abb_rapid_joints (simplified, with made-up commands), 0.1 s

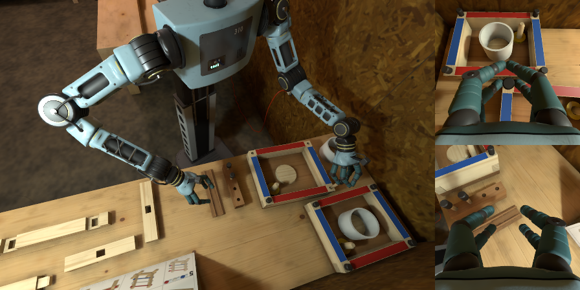R joints -40 73 -4 121 64 -17 74, 382 -262 149, 53 47 -71, 65 -76 -1, 41, tips 18 -29 131, 19 28 131, -19 29 131, -19 -29 132. L joints 27 15 -14 74 30 -52 76, 667 209 179, 68 -24 -70, -34 -94 0, 0, tips 19 4 130, 19 -9 130, -19 -15 131, -19 19 131. Torso joints 837. Base. Camera 571 -379 906, -39 32 -86, 58 81 4
T_ROB_R: MoveAbsJ [-40.2,73.0,-3.6,121.4,64.4,-17.2,74.3], v10, fine, tool0;
T_ROB_R: g_MoveTo 40.6;
T_ROB_R: Set_thumb [18.4,-28.6,131.4];
T_ROB_R: Set_index [18.6,28.2,131.3];
T_ROB_R: Set_middle [-18.6,28.7,131.4];
T_ROB_R: Set_ring [-18.6,-28.8,131.6];
T_ROB_L: MoveAbsJ [26.5,15.1,-13.8,74.3,29.7,-52.4,76.1], v10, fine, tool0;
T_ROB_L: g_MoveTo 0.0;
T_ROB_L: Set_thumb [18.6,4.0,130.5];
T_ROB_L: Set_index [18.6,-9.2,130.2];
T_ROB_L: Set_middle [-18.6,-15.3,130.7];
T_ROB_L: Set_ring [-18.6,19.1,131.0];
Set_torso [837.3];
Set_base [0.0,0.0,0.0];

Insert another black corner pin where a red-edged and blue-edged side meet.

T_ROB_R: MoveAbsJ [-40.1,73.0,-3.7,121.4,64.4,-17.2,74.3], v10, fine, tool0;
T_ROB_R: g_MoveTo 40.5;
T_ROB_R: Set_thumb [18.4,-28.4,131.4];
T_ROB_R: Set_index [18.6,27.9,131.3];
T_ROB_R: Set_middle [-18.6,29.2,131.4];
T_ROB_R: Set_ring [-18.6,-28.4,131.5];
T_ROB_L: MoveAbsJ [26.4,14.9,-13.9,73.3,29.8,-51.4,75.6], v40, fine, tool0;
T_ROB_L: Set_thumb [18.6,2.2,129.9];
T_ROB_L: Set_index [18.6,-6.0,128.8];
T_ROB_L: Set_middle [-18.6,-10.1,129.1];
T_ROB_L: Set_ring [-18.6,13.7,129.3];
Set_base [0.0,-0.1,0.0];
